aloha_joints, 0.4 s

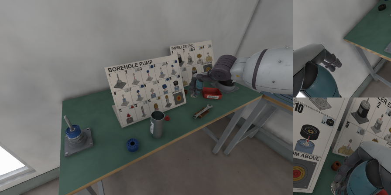R joints 137 49 -115 94 -114 43 -128, 890 -243 68, 7 2 -100, 99 15 7, 8, tips 21 44 153, 34 71 155, 9 73 154. L joints 5 51 68 137 72 -100 17, 397 563 171, -1 0 -100, -98 -18 1, 119, tips 21 14 152, 30 -130 154, 6 -130 154. Torso joints 328. Base. Camera 253 6 492, 80 6 -60, 7 -100 0
[0.081, 0.884, 1.185, 2.392, 1.249, -1.754, 0.298, 1.00, 0.021, 0.014, 0.152, 0.030, -0.130, 0.154, 0.006, -0.130, 0.154, 2.389, 0.847, -2.005, 1.645, -1.994, 0.758, -2.240, 0.06, 0.021, 0.044, 0.153, 0.034, 0.071, 0.155, 0.009, 0.073, 0.154, 0.328, 0.000, 0.000, 0.000]

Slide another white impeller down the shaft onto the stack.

[0.079, 0.881, 1.181, 2.392, 1.245, -1.751, 0.296, 1.00, 0.021, 0.013, 0.152, 0.030, -0.130, 0.154, 0.006, -0.130, 0.154, 2.479, 0.866, -1.964, 1.799, -1.907, 0.832, -2.311, 0.00, 0.022, 0.055, 0.149, 0.032, 0.064, 0.153, 0.009, 0.067, 0.152, 0.330, 0.000, 0.000, 0.000]
